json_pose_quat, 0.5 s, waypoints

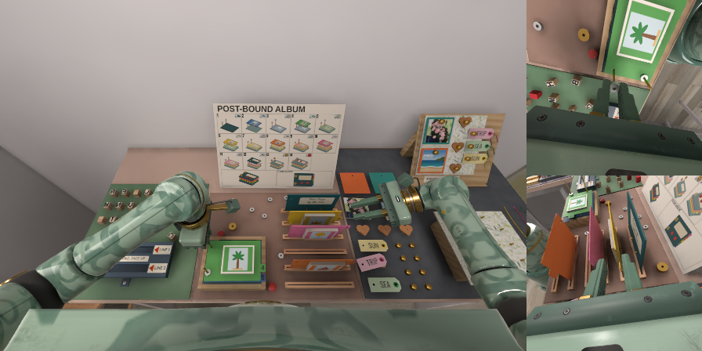R 389 -269 904, 1 87 -50, 100 0 4, 25. L 307 148 921, -1 1 -100, -100 0 1, 14. Base. Head 0 54. Camera 107 0 1472, 58 0 -81, 0 -100 0
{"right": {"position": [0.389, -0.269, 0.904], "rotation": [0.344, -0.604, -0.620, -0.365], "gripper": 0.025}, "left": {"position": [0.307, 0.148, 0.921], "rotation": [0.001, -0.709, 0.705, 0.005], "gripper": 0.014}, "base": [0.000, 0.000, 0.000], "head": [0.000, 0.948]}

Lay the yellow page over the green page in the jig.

{"right": {"position": [0.390, -0.254, 0.895], "rotation": [0.344, -0.605, -0.619, -0.364]}, "left": {"position": [0.306, 0.149, 0.911], "gripper": 0.000}, "head": [0.002, 0.947]}
